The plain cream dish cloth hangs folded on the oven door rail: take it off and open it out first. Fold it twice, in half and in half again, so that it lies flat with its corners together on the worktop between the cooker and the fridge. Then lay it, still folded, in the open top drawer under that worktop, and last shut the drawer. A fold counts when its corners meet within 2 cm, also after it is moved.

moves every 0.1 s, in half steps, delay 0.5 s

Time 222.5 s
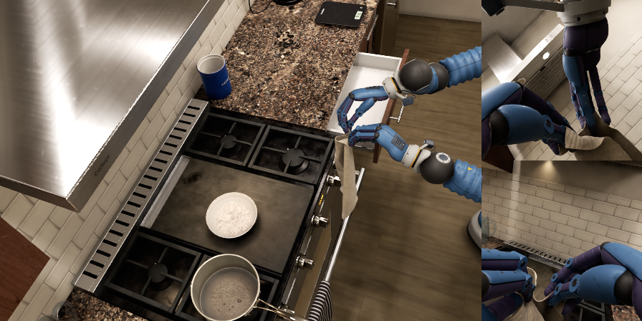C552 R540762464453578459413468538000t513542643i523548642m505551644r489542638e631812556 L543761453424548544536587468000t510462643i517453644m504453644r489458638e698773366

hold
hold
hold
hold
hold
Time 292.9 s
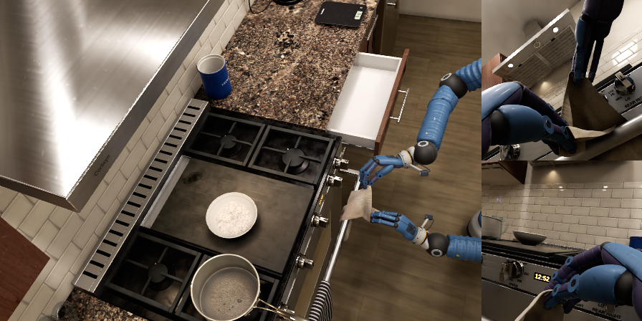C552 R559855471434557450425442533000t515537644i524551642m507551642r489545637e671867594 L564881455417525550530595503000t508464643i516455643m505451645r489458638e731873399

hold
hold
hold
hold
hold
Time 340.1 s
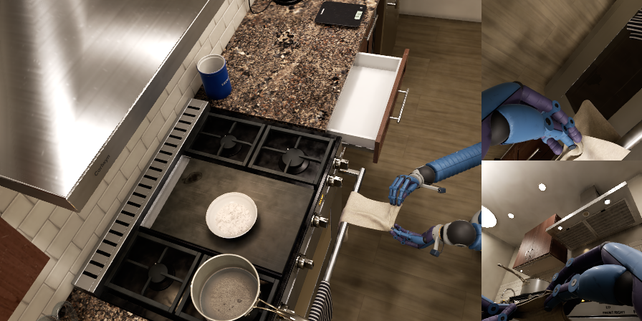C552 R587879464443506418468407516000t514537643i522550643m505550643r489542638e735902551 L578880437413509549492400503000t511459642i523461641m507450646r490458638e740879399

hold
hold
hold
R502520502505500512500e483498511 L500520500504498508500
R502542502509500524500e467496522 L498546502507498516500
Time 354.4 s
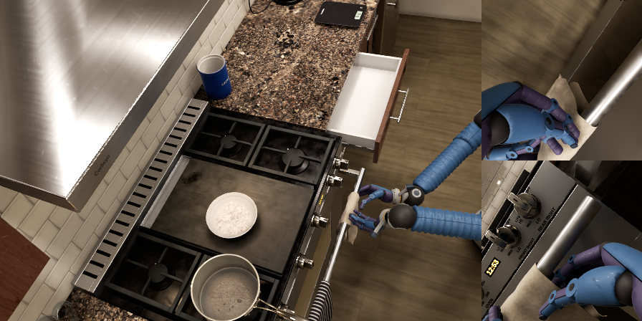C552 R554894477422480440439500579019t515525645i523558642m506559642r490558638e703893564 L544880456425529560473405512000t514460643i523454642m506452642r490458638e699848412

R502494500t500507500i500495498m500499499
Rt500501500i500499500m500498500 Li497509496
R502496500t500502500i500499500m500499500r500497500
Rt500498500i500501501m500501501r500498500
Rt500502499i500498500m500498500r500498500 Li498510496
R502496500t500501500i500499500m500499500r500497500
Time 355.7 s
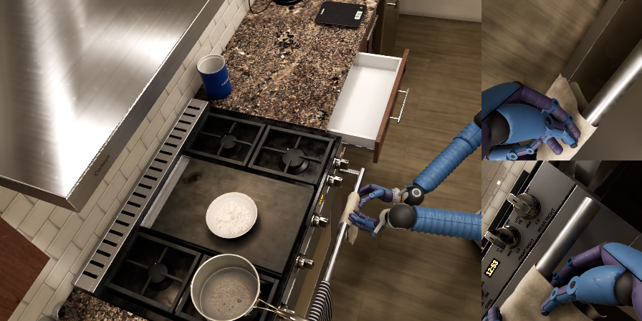C552 R554894477422480440439500579008t515530644i523552642m506554642r490551638e703893564 L544880456425529560473405512000t514459643i524455642m506452642r490458638e699848412

Rt500505499i500494499m500494499r500494500
Rt499500500
Ri499498499m500494499
Rm500493499
Rt500503500i499496499m500498499
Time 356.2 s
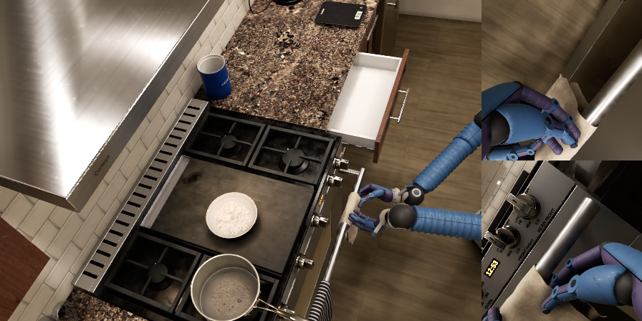C552 R554894477422480440439500579001t515534644i523549643m506550642r490546638e703893564 L544880456425529560473405512000t514459643i524455642m506452642r490458638e699848412

Rt501510499i498492497m499497497
Rt501516499i497490496m499496497
Rt501519498i497489495m500494496
hold
Rt502518498
hold
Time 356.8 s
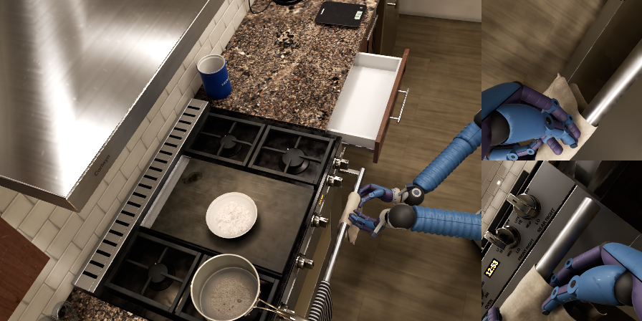C552 R554894477422480440439500579000t515532644i523547643m506546644r490542638e703893564 L544880456425529560473405512000t514459643i524455642m506452642r490458638e699848412

hold
hold
R510494491
R515492483
R511492479
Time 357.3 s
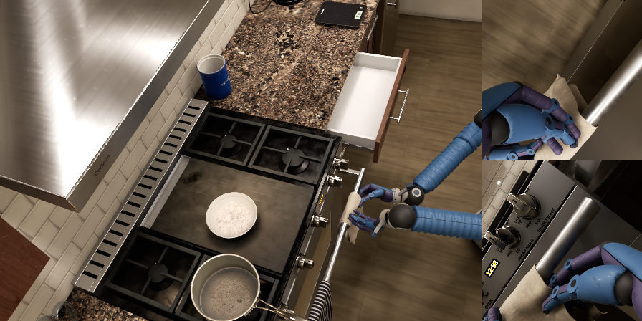C552 R554894477422480440439500579000t515533644i524546643m507547643r490542638e703893564 L544880456425529560473405512000t514459643i524455642m506452642r490458638e699848412

R503492480e487494485
R497494480e483492485
R493494482e483492481
R493494482e485494479 L502496500
R495492482e485494481
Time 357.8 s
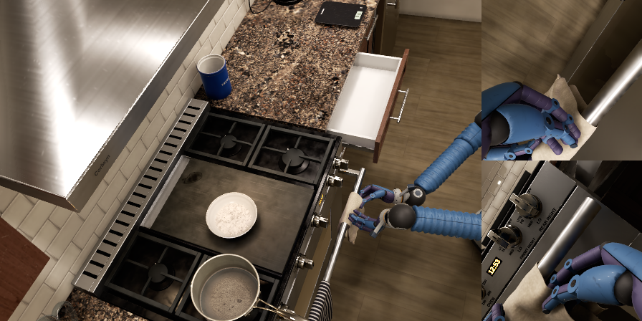C552 R556894476422480440439500579000t515533644i524546643m507547643r490542638e704893563 L544880456425529560473405512000t514459643i524455642m506452642r490458638e699848412

R497496488
hold
hold
hold
L502496500
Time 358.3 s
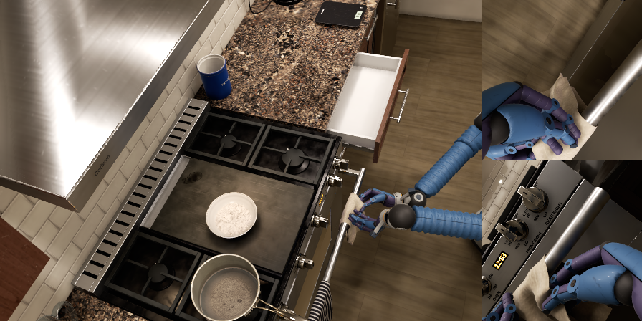C552 R555893471422480440439500579000t515533644i524546643m507547643r490542638e702892560 L544880456425529560473405512000t514459643i524455642m506452642r490458638e699848412

hold
hold
hold
hold
hold
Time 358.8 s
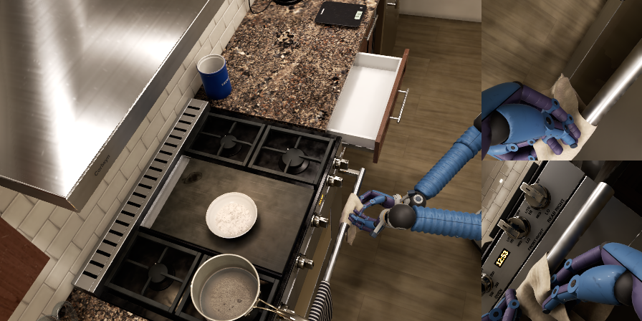C552 R554893469422480440439500579000t515533644i524546643m507547643r490542638e701892558 L544880456425529560473404512000t514459643i524455642m506452642r490458638e699848412

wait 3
R502486498500516500500
R500480496500530500500
R496480494500526500500
R494486500500516500500
R492490504500508500500
R492492504
R494492502
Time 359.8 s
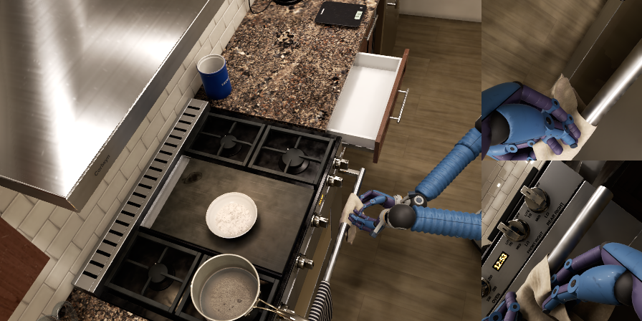C552 R554892469418480446445500583000t515533644i524546643m507547643r490542638e702892556 L544880456425529560473405512000t514459643i524455642m506452642r490458638e699848412

hold
R496492500
hold
hold
hold
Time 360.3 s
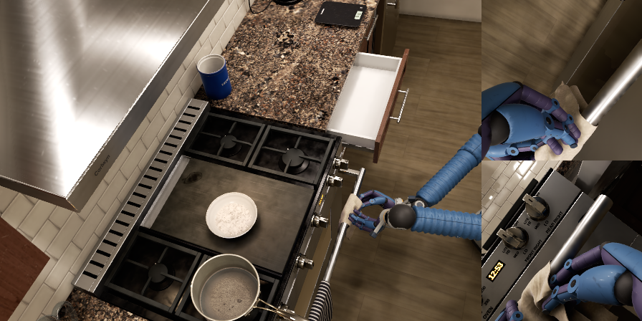C552 R552890470413480455454500589000t515533644i523545643m507547643r490542638e702892547 L544880456425529560473404512000t514459643i524455642m506452642r490458638e699848412

hold
hold
hold
hold
hold
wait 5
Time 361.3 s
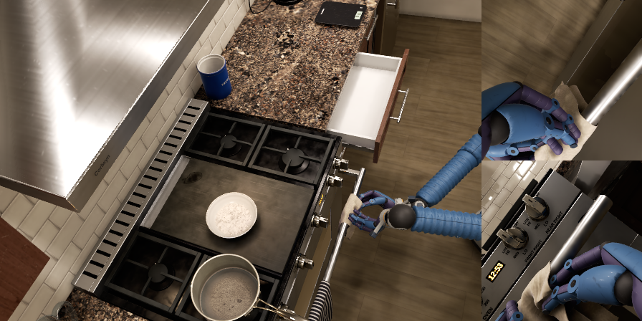C552 R552890470413480456455500589000t515533644i523545643m507547643r490542638e702892547 L544880456425529560473404512000t514459643i524455642m506452642r490458638e699848412

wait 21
R500494496500508500500
R504494494500516500500
R505494490500520500500
R508496492500522500500t501516498i497491495m499494497 L502496500
R505496490500522500500t501510499i498493497m499496498e486484455
R504496494500520500500t501508499i498494497e472480467
R500496494500520500500t501508500e465476474
R498494496500520500500e459474476
R498494498500514500500t501510500i498493497e465480488
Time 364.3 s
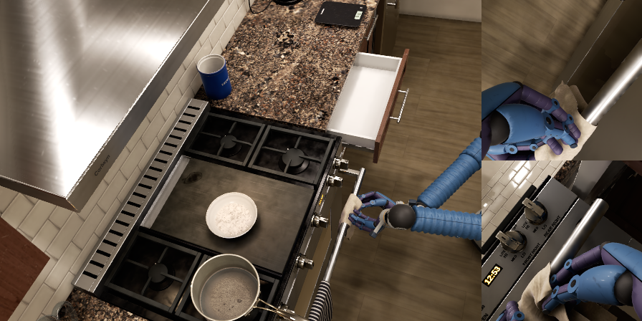C552 R552890470409480465464500593000t515533644i524546643m507547643r490542638e702891541 L544880456425529560473404512000t514459643i524455642m506452642r490458638e699848412

R494492502t501508499
R494494504i499493497e484490503
R494492504
Rt501511499
Rt501513499i498493497m500495498
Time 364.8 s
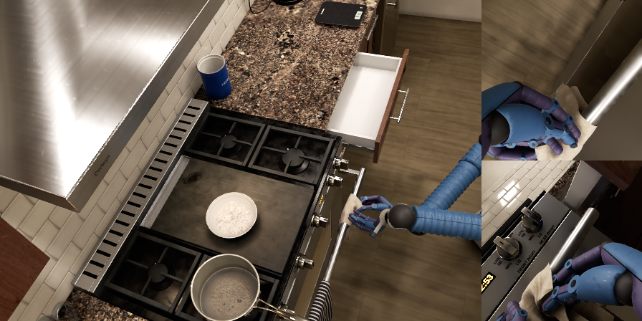C552 R552890469404480483482500598000t514533644i523546643m506547643r490542638e696886533 L544880456425529560473404512000t514459643i524455642m506452642r490458638e699848412

Rt502514499
Rt502516499i497492496m500494497
Rt502518499i497491496
Rt502519498
hold
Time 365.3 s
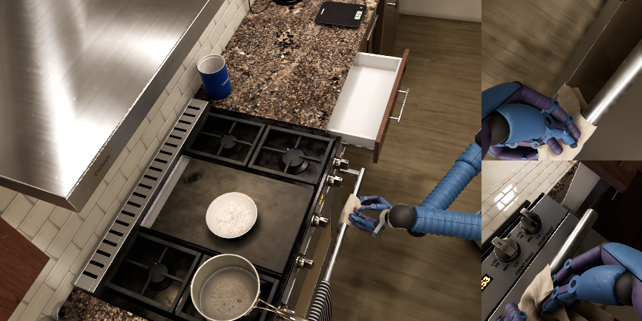C552 R551890469403480485485500599000t514532644i524545643m506547643r490542638e694885533 L544880455425529560473404512000t514459643i524455642m506452642r490458638e699848412

hold
hold
hold
hold
hold
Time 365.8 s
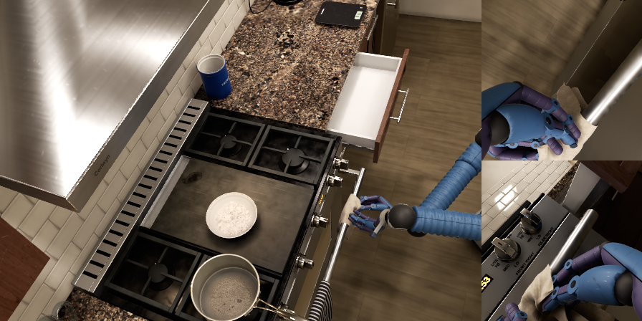C552 R551890469403480485485500599000t514532644i523545643m507547643r490542638e694885534 L544880455425529560473404512000t514459643i524455642m506452642r490458638e699848412

hold
L500496500
L500498498
L498498494
L498498492
L495496490
L495496488
L495496488
L497498490
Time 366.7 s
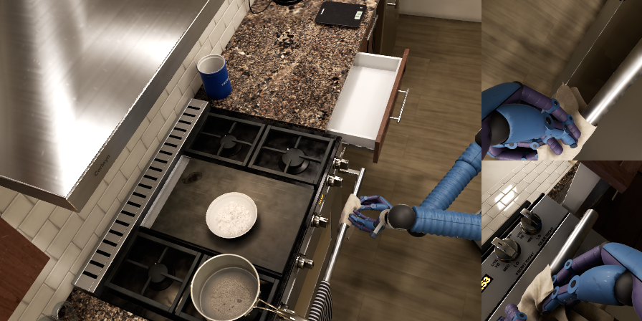C552 R551890469403480485485500599000t514532644i523545643m507547643r490542638e694885534 L543880455425529560473404511000t514459643i524455642m506452642r490458638e699848412

Le492486498
L500496498
Lt503483497
hold
hold
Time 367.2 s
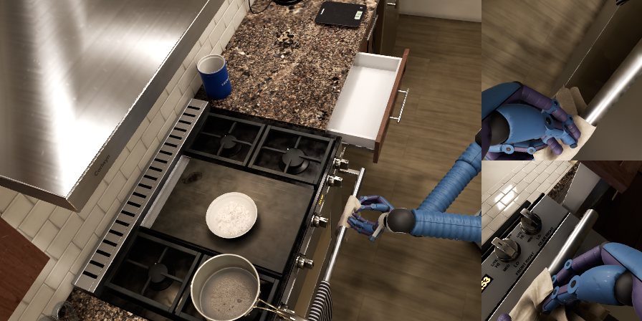C552 R551890469403480485485500599000t514532644i523545643m507547643r490542638e694885534 L542880452425529560473404511000t514459643i524456642m506452642r490458638e698846412

hold
hold
hold
hold
hold
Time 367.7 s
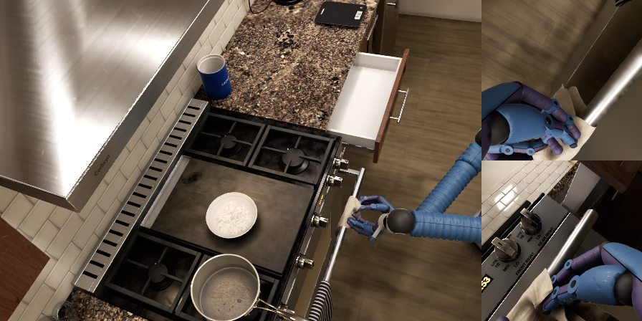C552 R551890469403480485485500599000t514532644i523545643m507547643r490542638e694884533 L542880451425529560473404511000t514459643i524456642m506452642r490458638e697845411

hold
hold
hold
L500496498
L498496492
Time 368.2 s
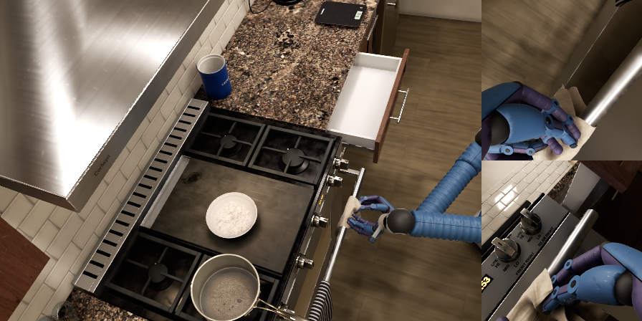C552 R551890469403480485485500599000t514532644i523545643m507547643r490542638e694884533 L542880451425529560473404512000t514459643i523456642m506452642r490458638e697845411

L497496490
L497496490
L498496492
L498496492
hold
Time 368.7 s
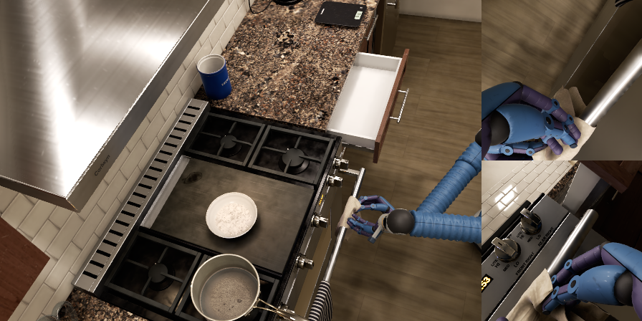C552 R551890469403480485485500599000t514532644i523545643m507547643r490542638e694884533 L542880451425529560473404512000t514459643i524456642m506452642r490458638e697845411

hold
L502498500
hold
hold
hold
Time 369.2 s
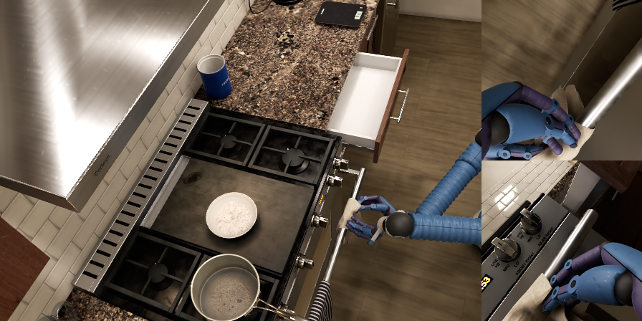C552 R551890469403480485485500599000t514532644i523545643m507547643r490542638e694884533 L540880449425529560473404512000t514459643i524456642m506452642r490458638e697844411

hold
hold
hold
hold
hold
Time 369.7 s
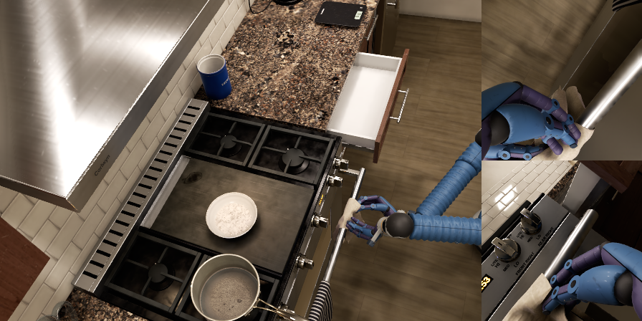C552 R551890469403480485485500599000t514532644i523545643m507547643r490542638e694884533 L540880448425529560473404512000t514459643i524456642m506452642r490458638e696843411

hold
hold
R498492498
R498492494t502515498i498493496m499496497r500502500
R497494490t501506500i499501498m499502498r500508500
R499494490t501502500i500503499m500502499
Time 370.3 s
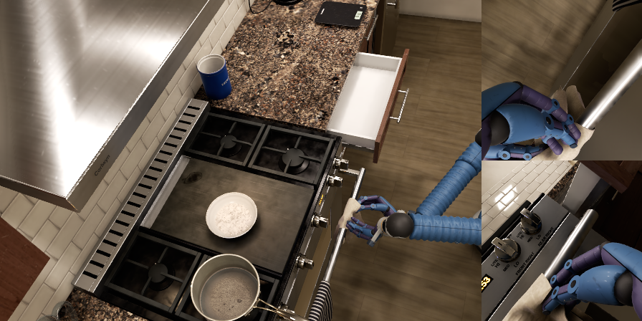C552 R551890469403480485485500599000t514532644i523545643m507547643r490542638e694884533 L540880448425529560473404512000t514459643i524456642m506452642r490458638e696843411

R501494490t501496500i500506499m500505499r500509500
R502496492t501492501i500509500m500507500r500508500
R502496494t501492501i500508500m500507500
Rt500496500i500505501m500503500
Rr500501500
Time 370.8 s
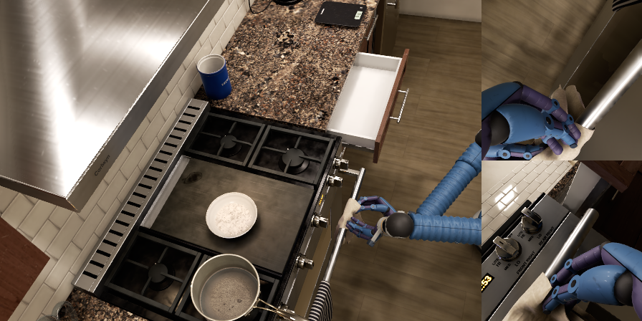C552 R551890468403480485485500599000t514534644i523547643m506548643r490544638e693884532 L540880448425529560473404512000t514459643i524456642m506452642r490458638e696843411

Rt500501500
Rt500507500i500498499m500498499r500496500
Rt500512500i499496499m500496499r500495500
Rt500509500m500497499
Rt500502500i500498500m500498500r500496500
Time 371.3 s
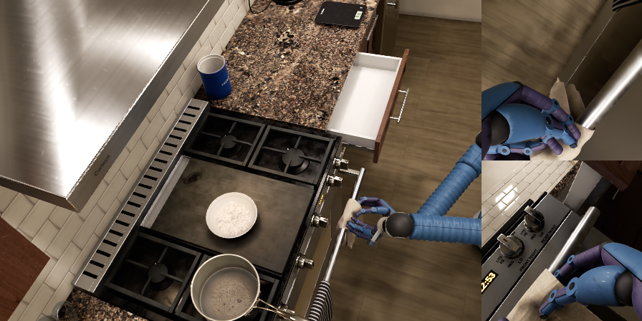C552 R551889466403480485485500599014t515526644i523555641m506557642r490556638e693883531 L540880448425529560473404512000t514459643i524456642m506452642r490458638e697844411

R502496502t500498500
hold
Ri500500501r500499500
Rt500498500m500500501
hold
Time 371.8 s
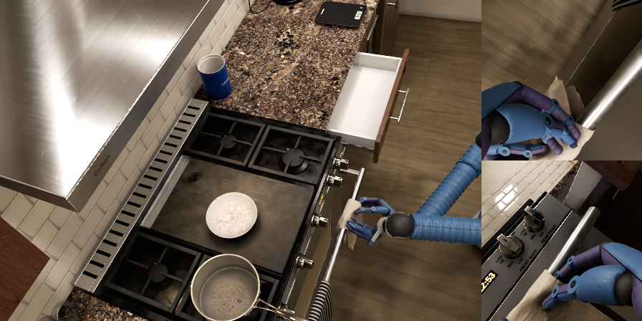C552 R551889466403480485485500599002t515536644i522553641m506553641r490552638e693883531 L540880448425529560473404512000t514459643i524456642m506452642r490458638e697844411

Rr500499500
hold
L500496498
Rt500499500 L498496494
L498496492
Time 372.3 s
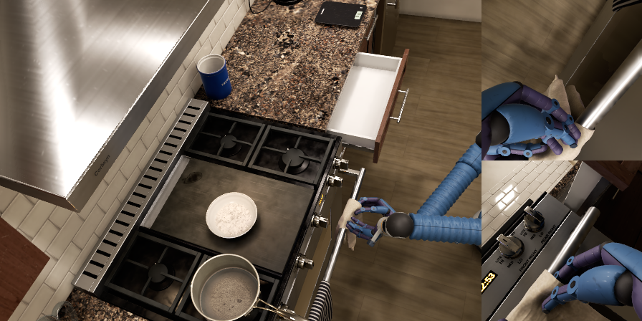C552 R551889466403480485485500599004t515533644i522552642m506553641r490549638e693883531 L540880448425529560473404512000t514459643i524456642m506452642r490458638e697844411

L497496490
L498496492
hold
hold
hold
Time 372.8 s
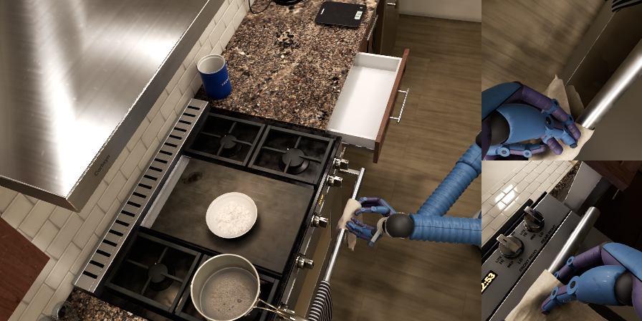C552 R551889466403480485485500599005t515532644i522552642m506553642r490548638e693883531 L540880447425529560473404512000t514459643i524456642m506452642r490458638e696843411

hold
hold
hold
hold
hold
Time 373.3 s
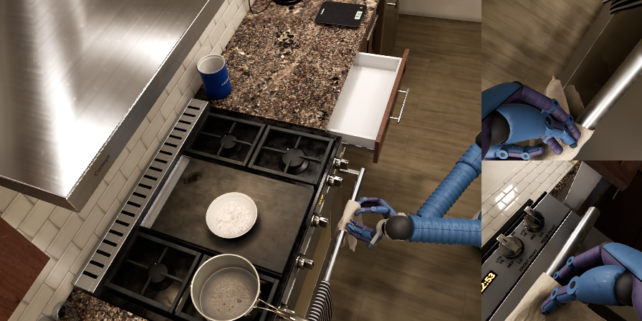C552 R551889466403480485485500599006t515531644i522552642m506553642r490548638e693883531 L539880446425529560473404512000t514459643i524456642m506452642r490458638e696842411

hold
hold
hold
hold
R508500500500490500500
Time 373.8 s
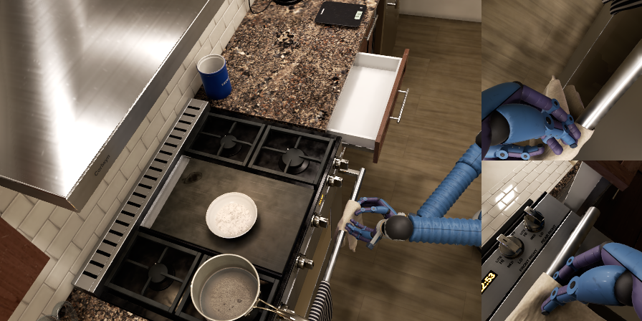C552 R551889466403480485485500599006t515531644i522552642m506553642r490548638e693883531 L539880446425529560473404512000t514459643i524456642m506452642r490458638e696842411

R516502497500480500500t500499500i501501500r500501500
R518502495500478500500t500497500i501503500m500502500r500506500
R512498491500482500500t500495500i500504500m500504500r500509500
R503498486i500504500m500504500r500508500 Li497509496
R497496480i500502500
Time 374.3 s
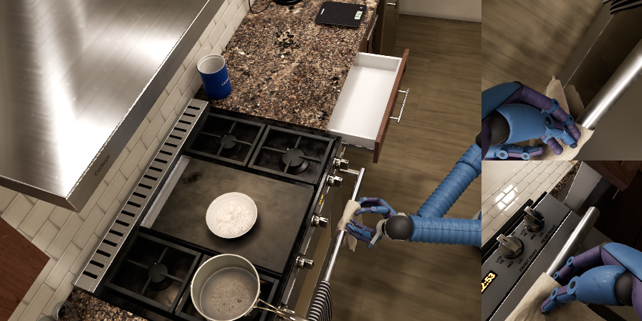C552 R551889466403480485485500599006t515531644i522552642m506553642r490548638e693883531 L539880446425529560473404512000t514459643i524456642m506452642r490458638e696842411

R493496478
R491494482
R491494488 Lt503483497
R490494497
R490492503
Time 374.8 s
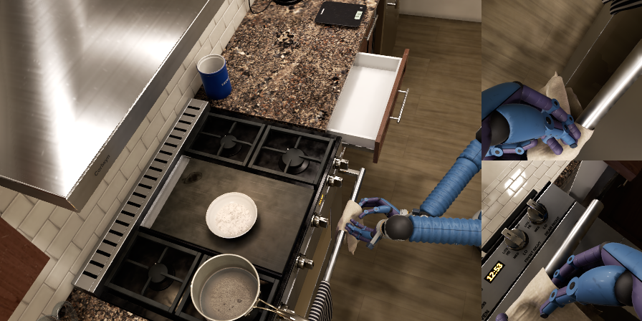C552 R553891464406481471470500596014t515527644i523556642m506556642r490556638e696887538 L539880446425529560473404512000t514459643i524456642m506452642r490458638e696842411

R490490505
R490490505
R490492505
R494494502
R496494502i500504502
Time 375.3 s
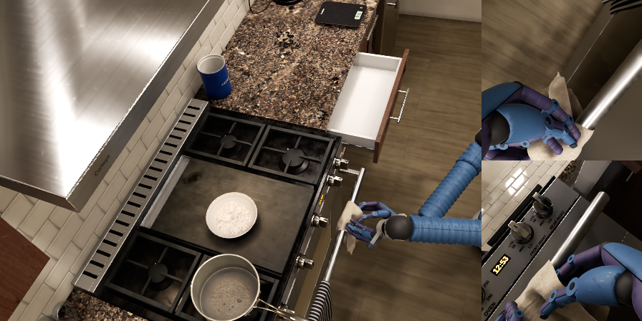C552 R551890460406480471470500596016t515526644i523557642m506557642r490557638e693884534 L539880446425529560473404512000t513459643i523456642m506452642r490458638e696842411

R496494500500498500500
Ri501506502
Ri501507503
R498494502i501508503
Ri501508503
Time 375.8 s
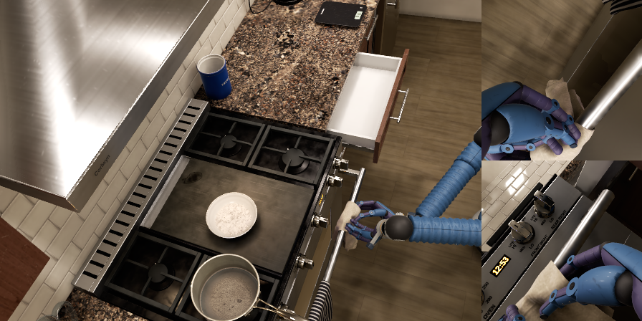C552 R548889460406480471471500596014t515526644i523553641m506557642r490558638e692884534 L539880446425529560473404512000t513459643i523456642m506452642r490458638e696842411

Ri502509503
hold
Ri502510503
Ri502511503
Ri502512503
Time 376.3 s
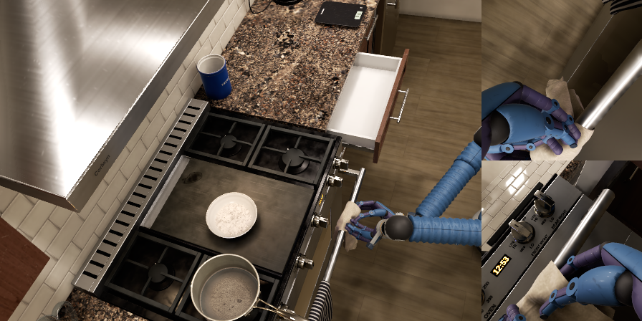C552 R548889460406480471470500595014t515526644i522553641m506557642r490558638e692884534 L539880446425529560473404512000t513459643i523456642m506452642r490458638e696842411

hold
Ri502512504
Ri502513504 L500496500
R496494504 L498496494
Ri503514504e486492501 L497496490
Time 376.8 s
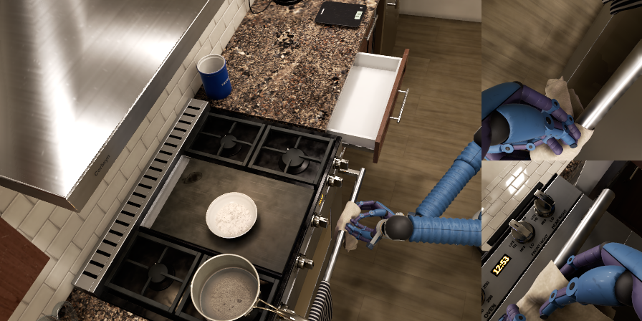C552 R549889460406480471470500595014t515526644i522554641m506557642r490558638e692884534 L539880446425529560473404512000t513459643i523456642m506452642r490458638e696842411

L497496488
Ri503514504 L497496490
Ri502515504
hold
hold
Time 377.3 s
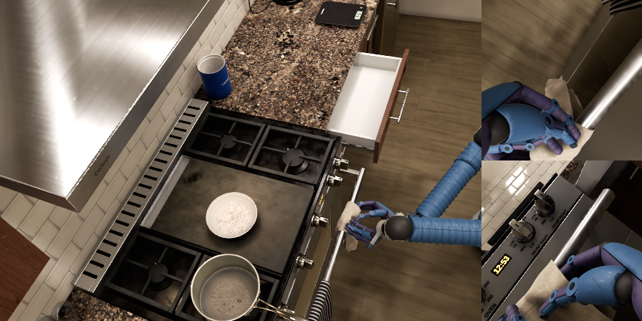C552 R549889460406480470470500595014t515526644i523555641m506557642r490558638e692884534 L539880446425529560473404512000t513459643i523456642m506452642r490458638e695842411

Ri503516504
hold
L502496502
Ri503516504 L502496504
hold
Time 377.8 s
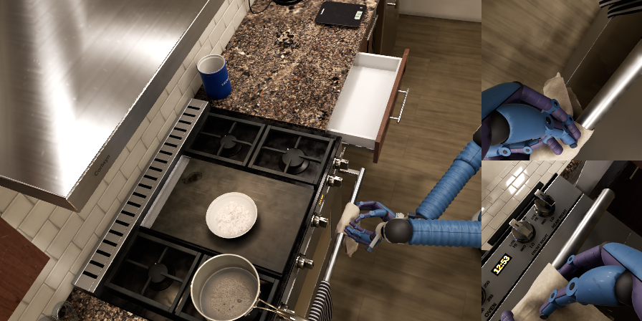C552 R549890460407480470470500595015t515526644i523555642m506557642r490558638e692884535 L538880443425529560473404511000t514459643i523456642m506452642r490458638e695841410

Ri503517504
hold
hold
hold
hold
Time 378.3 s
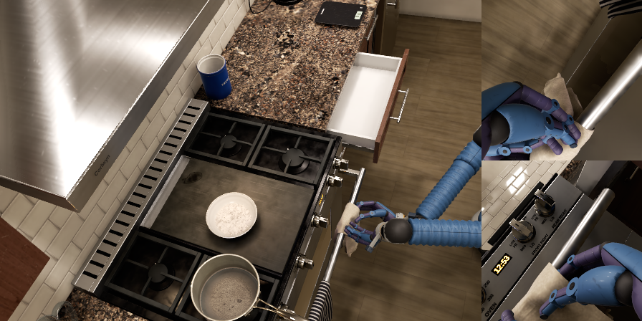C552 R549890460407480470470500595015t515526644i523556642m506557642r490558638e692884535 L538880443425529560473404511000t514459643i523456642m506452642r490458638e695841410

Ri503517505
hold
Ri502518505
hold
hold
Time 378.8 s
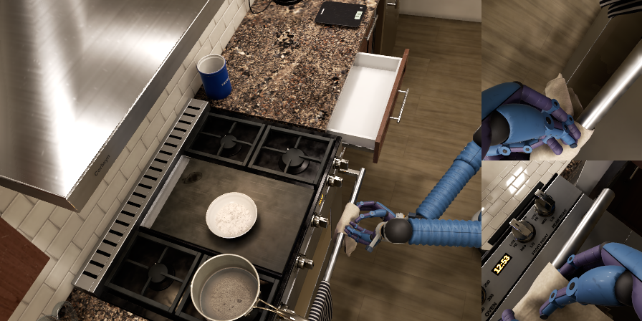C552 R549890460407480470470500595015t515526644i523556642m506557642r490558638e692884534 L538880443425529560473404511000t514459643i523456642m506452642r490458638e695841410

Ri503518504
hold
L500496498
Ri503518503 L498496496
L498498494
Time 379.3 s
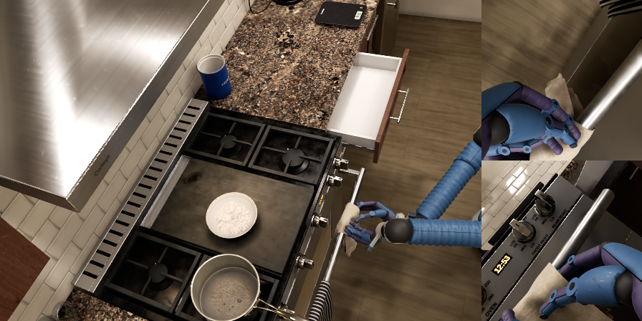C552 R549890460407480470470500595015t515526644i523557643m506557642r490558638e692884534 L538880443425529560473404511000t514459643i523456642m506452642r490458638e695841411

L498498494
L500496494
hold
hold
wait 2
Ri503518505
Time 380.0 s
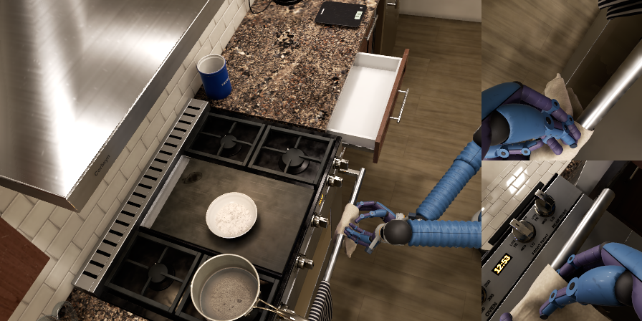C552 R549890460407480470470500595015t515526644i523557642m506557642r490558638e691884534 L538880442425529560473404511000t513459643i523456642m506452642r490458638e694840411

hold
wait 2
Ri504518504
hold
hold
Ri503518504
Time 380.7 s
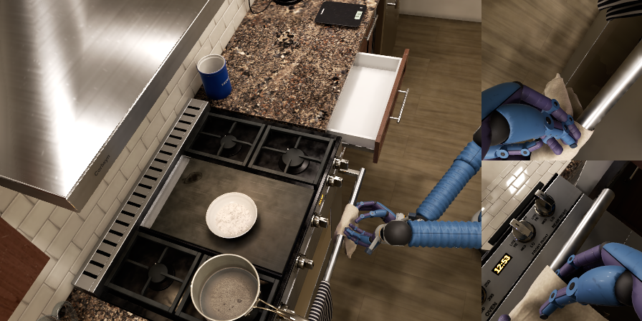C552 R549890460407480470470500595016t515526644i523557642m506557642r490558638e692884534 L537880441425529560473404511000t513459643i523456642m506452642r490458638e694840410

hold
R496492506t500497500i503521503m500503500r500503500
R502496502i503522503
R508498502t500497500i502522503m500503500r500503500
R510498505t500497500i502520503m500502500r500502500
R511498511
R509496522i501511501
R509494528i500507501 L500496502
R510496532i500504500
R512498529i500503500
R511498527i501501500
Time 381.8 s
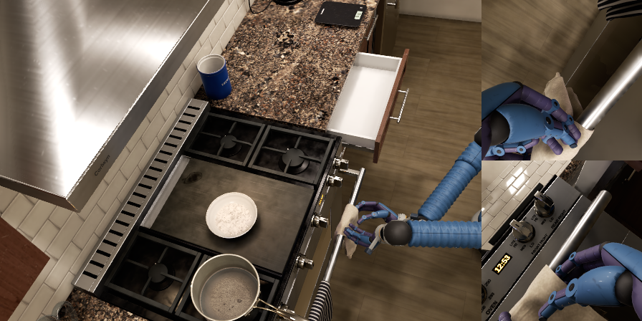C552 R551890459407480470470500595027t515523644i524569644m506561642r490561638e693884534 L537880441425529560473404512000t513459643i523456642m506452642r490458638e694840410

R515502527500496498500i500499500
R517506527502492496500i500497500
R521508527504488494500i499493499e517516551
R523510525504486492500i499492499
R523512525504486492500
